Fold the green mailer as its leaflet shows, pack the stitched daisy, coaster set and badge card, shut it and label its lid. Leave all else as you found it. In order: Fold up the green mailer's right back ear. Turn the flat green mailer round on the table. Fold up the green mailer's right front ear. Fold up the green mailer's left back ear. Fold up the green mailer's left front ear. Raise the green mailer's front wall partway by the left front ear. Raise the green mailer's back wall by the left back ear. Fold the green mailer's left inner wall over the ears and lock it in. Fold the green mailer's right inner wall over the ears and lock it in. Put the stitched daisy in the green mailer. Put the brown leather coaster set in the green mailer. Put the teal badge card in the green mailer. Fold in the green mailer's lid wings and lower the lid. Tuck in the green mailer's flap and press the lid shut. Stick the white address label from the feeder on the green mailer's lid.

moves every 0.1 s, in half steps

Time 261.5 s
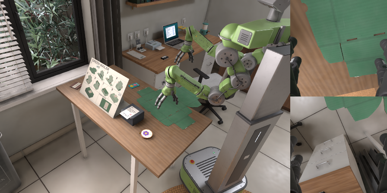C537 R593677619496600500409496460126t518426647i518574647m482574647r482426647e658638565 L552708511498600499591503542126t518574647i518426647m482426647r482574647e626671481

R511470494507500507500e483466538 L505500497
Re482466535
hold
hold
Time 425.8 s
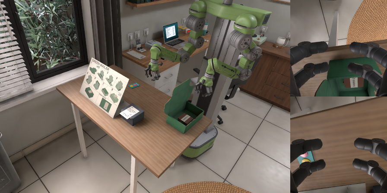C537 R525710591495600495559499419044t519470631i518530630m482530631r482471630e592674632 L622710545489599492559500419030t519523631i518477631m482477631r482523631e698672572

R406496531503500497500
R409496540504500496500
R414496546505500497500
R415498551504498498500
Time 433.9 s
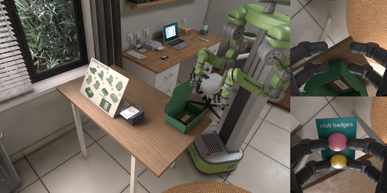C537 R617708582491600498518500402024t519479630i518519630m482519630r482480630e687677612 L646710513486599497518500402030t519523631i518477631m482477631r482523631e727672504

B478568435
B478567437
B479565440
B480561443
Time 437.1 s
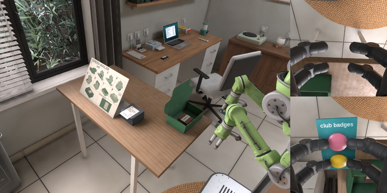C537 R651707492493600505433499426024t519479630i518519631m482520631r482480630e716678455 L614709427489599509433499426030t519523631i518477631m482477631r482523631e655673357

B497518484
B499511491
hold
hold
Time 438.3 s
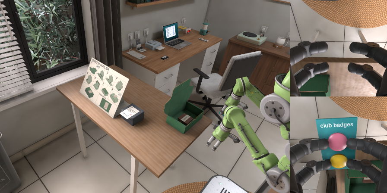C537 R649707489493600506431500428024t519479630i518519631m482520631r482480630e714678450 L611709425490599509431500428030t519523631i518477631m482477631r482523631e651673355

R455504508499500499500
R410504517497500497500
R389504523497502497500
R389504523497502497500
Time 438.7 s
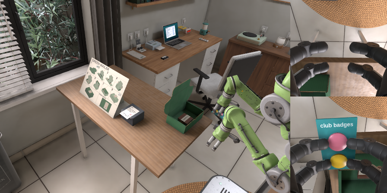C537 R634708491496600504431500428024t519479630i518519631m482520631r482480630e701677458 L610709425490599509431500428030t519523631i518477631m482477631r482523631e651673354

R389504523
R391502521499500499500
R391502521499500499500
R389502523497502500500
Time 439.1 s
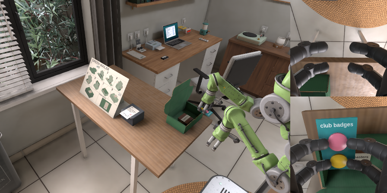C537 R614708495498600503430501428024t519479630i518519631m482520631r482480630e678675467 L610709425490599509431500428030t519523631i518477631m482477631r482523631e651673354

R389502523497502500500m500487493
R395506522497502500500
R416526517
R440552511499500501500
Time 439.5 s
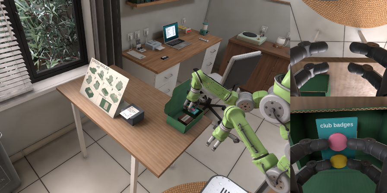C537 R590710499501600500430501429024t519479630i518519631m482520631r482480630e659670473 L610709425490599509431500428030t519523631i518477631m482477631r482523631e651673354

R469582505
R490598502
R501586501
R501556501t500505497i500491496m500490495r500509496
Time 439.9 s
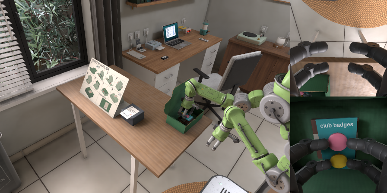C537 R586727500501600500430500429024t519479630i518519631m482520631r482480630e657673474 L610709425490599509431500428030t519523631i518477631m482477631r482523631e651673355

R501530501t500502499i500497499m500496499r500503499
Rt500499500i500501500m500501500r500499500
Rt500498500
Rt500498500i500503500m500503500r500498500
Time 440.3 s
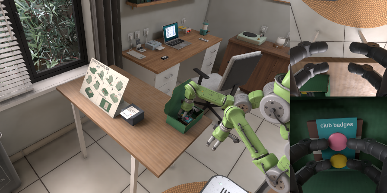C537 R586730500500600500430500429025t519478630i518519631m482520631r482480630e658674474 L610709425490599509431500428030t519523631i518477631m482477631r482523631e651673355

Rt500495500i500507500m500506500r500494500
Rm500506500
hold
hold
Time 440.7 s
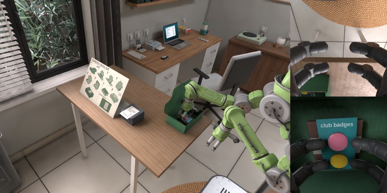C537 R586730500500600500430500429037t519474630i518526631m482526631r482474631e658674474 L610709425490599509431500428030t519523631i518477631m482477631r482523631e651673355

Rr500499500
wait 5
R499506501
hold
hold
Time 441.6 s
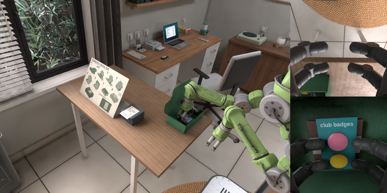C537 R586730500500600500430500429037t519473630i518526631m482527631r482474630e658674474 L610709425490599509431500428030t519523631i518477631m482477631r482523631e651673355

hold
R500458500t500505501i500495500m500495500r500505500 L479492521501516501500t500498499i500501499m500502499r500499499
R500414500 L456480541503532500500t500496498i500505498m500506498r500495498
R502396504i500495500m500495500r500505500 L445474550503538500500t500499499i500501499m500501499r500499499
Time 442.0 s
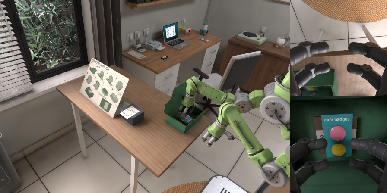C537 R586719500499600500430499429029t519478631i518522631m482523631r482478630e657673474 L604706430492599512421501439025t519520630i518479629m482481630r482521629e650674361

R509408505500496500500t500499499i500499499m500498499r500501499 L444474549504540501500t500497499i500505499m500504499r500495499
R518430513500482503500t500502498i500494497m500494497r500506497 L444474549504540501500t500501501i500500501m500499501r500500501
R527454521500468503500t500502500i500499500m500499500r500501500 L444474549504540501500t500499500i500503500m500503500r500497500
R534470528499462504500t500502499i500495499m500495499r500505499 L445474550504538501500t500501501i500499501m500498501r500502501
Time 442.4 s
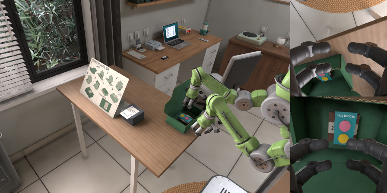C537 R590705504496600500442498419024t519479630i518519629m482519629r482481629e659669475 L592700441497599516407503464022t519520630i518481630m482482630r482519630e642672377

R536476529500462506500t500500501i500502502m500502502r500498502 L445474550504538501500
R536478529500462506500m500502501 L445474550504540501500i500498501r500502501
R536478529500462506500 L445474550506540502500
R537478527500462506500 L446474549506538502500
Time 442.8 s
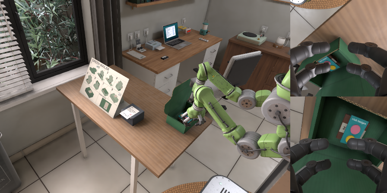C537 R597699510491600498467496406025t519479631i518520631m482520630r482480631e665668477 L580694452502598519400503492025t519520631i518480630m482480630r482521631e631667389

R537476527500462506500 L445474550504538501500
R536476529500462506500 L445474550504538501500
R536478529500462506500 L445474550506540502500
R536478529500462506500 L445476550506538502500
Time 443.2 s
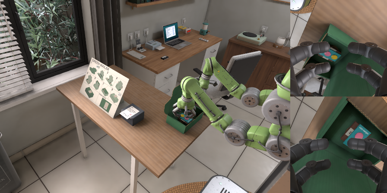C537 R605693516487599495495495400025t519479631i518520631m482520630r482480631e670665479 L568688462508598520402503521025t519520631i518480631m482480630r482521631e618660401

R537476527499462507500 L445478550506538502500
R537476527499462507500 L445482553506538502500
R534478528500462506500 L445488553504538501500
R530478529500462506500 L445492553504538501500
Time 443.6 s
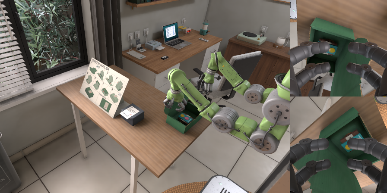C537 R612688522484598491523495403025t519479631i518520631m482520630r482480631e675660481 L556684473514597520412503548025t519520631i518480631m482480630r482521631e604652412

R523480531500462506500 L445498553506538502500
R507484538500462506500 L447500554506538502500
R489490543502462507500 L451500550506536502500
R468494549501462508500 L469500532504522504500
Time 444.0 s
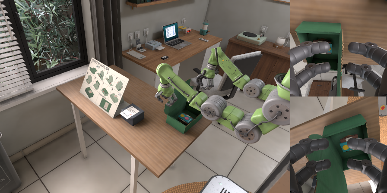C537 R612684531482597486549497413025t519479631i518520631m482520630r482480631e674654487 L545684484519597518428501570025t519520631i518480631m482480630r482521631e591643423

R457498552501462508500 L489504512503508503500
R451498553502464507500
R454498550502466507500
R469498532502478507500
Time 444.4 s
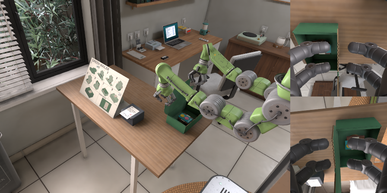C537 R602684541483597481570499429025t519479631i518520631m482520630r482480631e664647498 L544684484518597519429500571025t519520631i518480631m482480630r482521631e590642424

L501502499
hold
hold
hold
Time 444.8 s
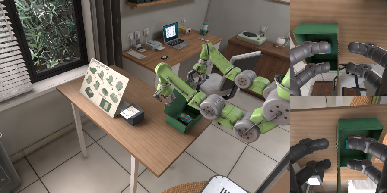C537 R601683542481596481571500430025t519479631i518520631m482520630r482480631e663647499 L544684484518597519429500571025t519520631i518480631m482480630r482521631e590643423

R500502500
L499500501
hold
L503500500
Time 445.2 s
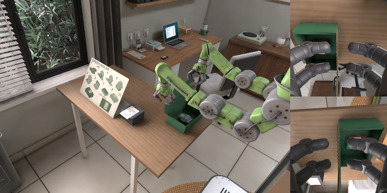C537 R601684542481596481571500430025t519479631i518520631m482520630r482480631e663647499 L544684484518597519429500571025t519520631i518480631m482480630r482521631e590642424

hold
hold
R494526492t500503500i500498500m500498500r500502500 L510524501500498500500t500498500i500502500m500502500r500497500
R488548484500498500500t500503499i500497499m500497499r500503499 L520546504t500497499i500503499m500503499r500497499
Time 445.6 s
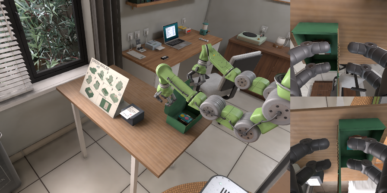C537 R600687541481596481571500430023t519481631i518520631m482520630r482480631e663648499 L546687485518597519429500570023t519519631i518480631m482480630r482519631e590644424

R487550481t500503500i500498500m500498500r500502500 L520550507t500497500i500502500m500502500r500498500
R489538485t500504500i500495500m500495500r500505500 L515540510t500496500i500505500m500505500r500495500
R489536485i500495500 L513536512
R489532488500500500500t500503500i500495500m500495500r500505500 L512532511t500497500i500505500m500505500r500495500
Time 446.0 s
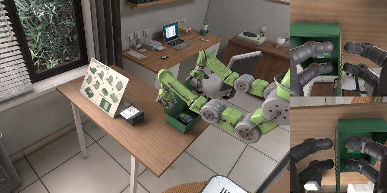C537 R598695538482597481572500430014t519485630i518515631m482515630r482485631e663653497 L549695487518597518429500570014t519515631i518485630m482485630r482515630e593649424

R494520492t499503500i500495500m500495500r500505500 L509520505t500497500i500505500m500505500r500495500
R498508496500502500500t499503500i500495500m500495500r500505500 L504508501500496500500t500497500i500505500m500505500r500495500
R504502496500516500500t500503500i500495500m500495500r500505500 L505502497500484500500t500497500i500505500m500505500r500495500
R508502491500530500500t500504500i500495500m500495500r500505500 L509502492500470500500t500496500i500505500m500505500r500495500
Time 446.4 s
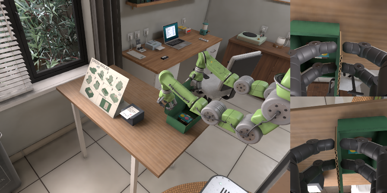C537 R597697537481597482566499425005t518489631i518509631m482509630r482491631e663655496 L550697487517597520423500564005t519511631i518491630m482491630r482509631e594651423

R509500490501536501500t500504500i500495500m500495500r500505500 L511500491500464500500t500496500i500505500m500505500r500495500
R508500488500538500500t500500499i500499499m500499499r500501499 L511500491500462500500t500500499i500501499m500501499r500499499
R508502488500538500500t500503497i500495496m500493495r500506496 L511502494500462500500t500497497i500505497m500506496r500494496
R505504488500538500500t500507494i500490492m500488491r500511492 L512502495500462500500t500493494i500509493m500512491r500490492
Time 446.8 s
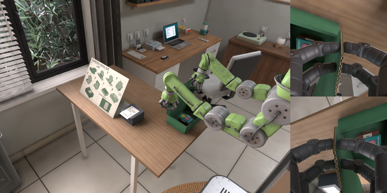C537 R599697535476597489543500410000t518489630i518505629m482509630r482493630e667660491 L552697486511597524409500540000t519511630i518495629m482491630r482507630e599657420

R505502488500538500500t500509494i500488492m500485491r500512492 L512502495500462500500t500491494i500511492m500515490r500488492
R503502487500538500500i500490494 L512502495500462500500
R503502487500538500500 L514502496500462500500i500510493m500514491
R503502487500538500500 L513502498500462500500
